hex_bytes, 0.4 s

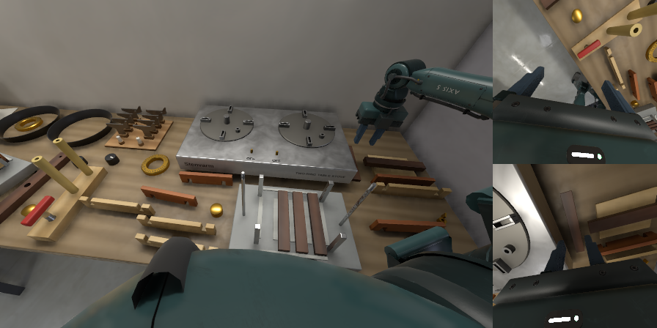R 384 407 472, 0 100 0, 98 0 -18, 37. L -539 279 189, 0 100 0, 80 0 60, 110. Base. Head -18 48. Camera 1316, 0 74 67, 100 0 0

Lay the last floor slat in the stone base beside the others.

8048049A4803814805AA6800800800800800800000800800800800800
